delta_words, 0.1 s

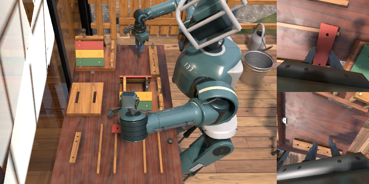R 25 991 1303, 0 100 0, -52 0 85, 38. L -25 1071 785, 0 100 0, 5 0 100, 45. Base. Camera 1098, 1 72 69, 100 -2 0

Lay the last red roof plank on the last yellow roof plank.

R right 0 L up 4 tipaway 0 close 10 B500500500
